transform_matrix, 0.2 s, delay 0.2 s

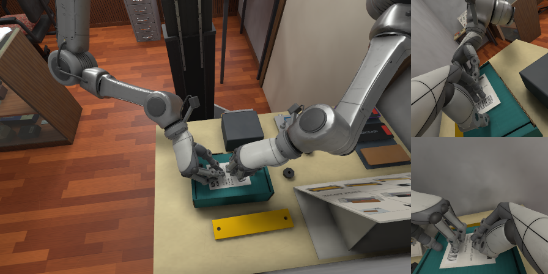R 593 -45 894, 28 69 -66, 93 -37 1, 0, tips 18 45 133, 26 55 136, 6 52 134, -11 45 65. L 601 28 894, 0 -7 -100, 11 99 -7, 31, tips 14 -23 134, 26 -70 135, 7 -71 135, -11 -43 71. Base. Camera 810 -116 1423, -54 10 -84, 22 98 -2
right matrix: 0.240 0.929 0.281 0.593 0.618 -0.370 0.693 -0.045 0.748 0.008 -0.663 0.894; gripper: 0.000; thumb: 0.018 0.045 0.133; index: 0.026 0.055 0.136; middle: 0.006 0.052 0.134; ring: -0.011 0.045 0.065
left matrix: -0.994 0.110 -0.004 0.601 0.110 0.991 -0.070 0.028 -0.004 -0.070 -0.998 0.894; gripper: 0.031; thumb: 0.014 -0.023 0.134; index: 0.026 -0.070 0.135; middle: 0.007 -0.071 0.135; ring: -0.011 -0.043 0.071
base: 0.000 0.000 0.000

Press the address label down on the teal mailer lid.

right matrix: 0.247 0.929 0.277 0.592 0.622 -0.371 0.690 -0.046 0.743 0.002 -0.669 0.887; thumb: 0.019 0.048 0.132; index: 0.025 0.052 0.135; middle: 0.006 0.053 0.135
left matrix: -0.994 0.109 -0.004 0.603 0.109 0.992 -0.070 0.047 -0.003 -0.070 -0.998 0.895; gripper: 0.024; thumb: 0.015 -0.030 0.134; ring: -0.011 -0.043 0.072
